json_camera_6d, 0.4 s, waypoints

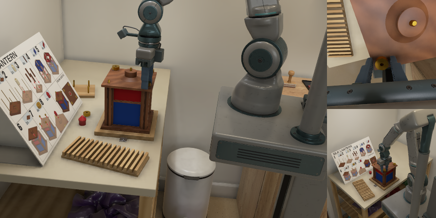R -52 -82 1131, -7 90 43, 24 -41 88, 34. Base. Camera 619, 8 -89 -44
{"arm": {"position": [-0.052, -0.082, 1.131], "rotation": [-0.968, -0.169, 0.184, 0.239, -0.407, 0.882], "gripper": 0.034}, "base": [0.000, 0.000, 0.000]}

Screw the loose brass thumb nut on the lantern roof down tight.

{"arm": {"position": [-0.052, -0.082, 1.131], "rotation": [-0.736, 0.245, -0.631, -0.673, -0.367, 0.642], "gripper": 0.034}, "base": [0.000, 0.000, 0.000]}
